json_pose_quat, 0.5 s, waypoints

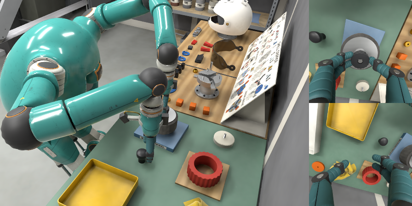R 456 -376 208, 0 1 -100, -17 99 1, 55, tips 0 -37 145, 12 36 146, -12 36 146. L 464 -97 136, 1 1 -100, 10 99 1, 35, tips 0 27 145, 12 -25 147, -12 -26 147. Base. Camera 529 -891 800, -10 77 -63, 99 16 4
{"right": {"position": [0.456, -0.376, 0.208], "rotation": [0.001, -0.084, 0.996, 0.004], "gripper": 0.055, "thumb": [0.000, -0.037, 0.145], "index": [0.012, 0.036, 0.146], "middle": [-0.012, 0.036, 0.146]}, "left": {"position": [0.464, -0.097, 0.136], "rotation": [0.004, 0.050, 0.999, 0.004], "gripper": 0.035, "thumb": [0.000, 0.027, 0.145], "index": [0.012, -0.025, 0.147], "middle": [-0.012, -0.026, 0.147]}, "base": [0.000, 0.000, 0.000]}

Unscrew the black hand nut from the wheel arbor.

{"right": {"position": [0.456, -0.377, 0.208], "gripper": 0.056}, "left": {"position": [0.465, -0.097, 0.137], "rotation": [0.007, 0.021, 1.000, 0.004], "gripper": 0.046, "thumb": [0.000, 0.033, 0.146], "index": [0.012, -0.031, 0.147], "middle": [-0.012, -0.031, 0.146]}}
